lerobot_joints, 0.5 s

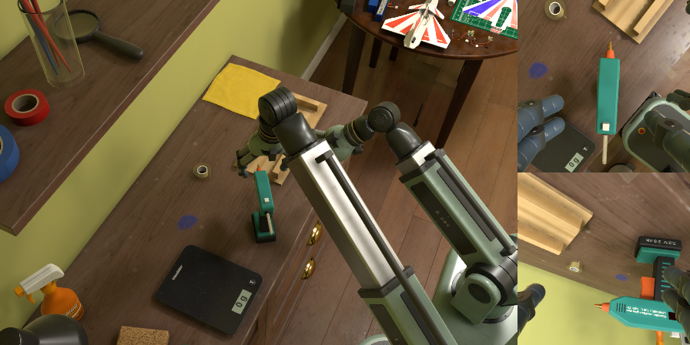R joints 21 116 12 30 -84 -147, 565 -240 153, 63 29 -72, -59 79 -19, 110, tips 0 -64 146, 12 63 147, -12 64 147. L joints -26 120 272 1 -111 61, 620 -118 243, 13 -9 -99, -82 -57 -6, 74, tips 0 46 145, 12 -45 147, -12 -45 146. Torso joints 430. Camera 292 623 1299, 25 -55 -80, -90 -44 2
{"right_j1.pos": 21.4, "right_j2.pos": 116.0, "right_j3.pos": 12.2, "right_j4.pos": 30.3, "right_j5.pos": -83.5, "right_j6.pos": -146.8, "right_grip.pos": 87, "right_thumb_x.pos": 0.0, "right_thumb_y.pos": -64.3, "right_thumb_z.pos": 145.7, "right_index_x.pos": 11.5, "right_index_y.pos": 62.8, "right_index_z.pos": 146.9, "right_middle_x.pos": -11.5, "right_middle_y.pos": 63.5, "right_middle_z.pos": 147.1, "left_j1.pos": -26.3, "left_j2.pos": 119.9, "left_j3.pos": 271.6, "left_j4.pos": 1.2, "left_j5.pos": -110.7, "left_j6.pos": 61.3, "left_grip.pos": 59, "left_thumb_x.pos": 0.0, "left_thumb_y.pos": 46.4, "left_thumb_z.pos": 145.3, "left_index_x.pos": 11.5, "left_index_y.pos": -44.9, "left_index_z.pos": 146.7, "left_middle_x.pos": -11.5, "left_middle_y.pos": -44.7, "left_middle_z.pos": 146.5, "t1.pos": 430.2}

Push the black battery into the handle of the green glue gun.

{"right_j1.pos": 21.3, "right_j2.pos": 116.0, "right_j3.pos": 12.4, "right_j4.pos": 30.3, "right_j5.pos": -83.5, "right_j6.pos": -146.8, "right_grip.pos": 88, "right_thumb_x.pos": 0.0, "right_thumb_y.pos": -64.8, "right_thumb_z.pos": 145.6, "right_index_x.pos": 11.5, "right_index_y.pos": 62.7, "right_index_z.pos": 146.9, "right_middle_x.pos": -11.5, "right_middle_y.pos": 63.6, "right_middle_z.pos": 147.1, "left_j1.pos": -26.4, "left_j2.pos": 120.8, "left_j3.pos": 271.8, "left_j4.pos": 1.0, "left_j5.pos": -110.4, "left_j6.pos": 61.3, "left_grip.pos": 59, "left_thumb_x.pos": 0.0, "left_thumb_y.pos": 47.6, "left_thumb_z.pos": 145.2, "left_index_x.pos": 11.5, "left_index_y.pos": -45.8, "left_index_z.pos": 146.6, "left_middle_x.pos": -11.5, "left_middle_y.pos": -45.6, "left_middle_z.pos": 146.4, "t1.pos": 430.1}
